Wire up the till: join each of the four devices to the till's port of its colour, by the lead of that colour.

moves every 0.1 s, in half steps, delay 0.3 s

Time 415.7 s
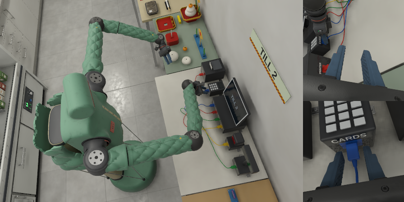C562 R558894467569571513518500402034e519813339 L491867521534547419441578521028e358783561

R445442424e519472439
R448452411e517474435
R451456408e515476430
R451456408e511480432
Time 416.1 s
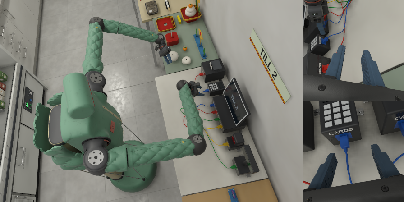C562 R549883459570570513518500402060e522809332 L490867521534547419441578521028e358783561

R449456409e510478432
R449456409e507480431
R448456407e505480428
R449456409e502482431
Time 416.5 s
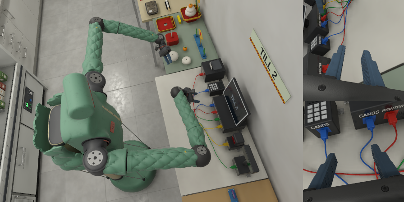C562 R537873438570570513518500402060e526801311 L491867521534547419441578521028e358783561

R452458410e500478436
R458462420
R468472442
R479482463
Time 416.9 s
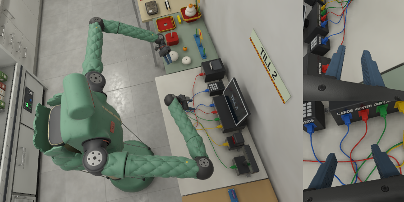C562 R526864419570570513518500402060e526796295 L490867521534547419441578521028e358783561

R490490483
hold
hold
hold
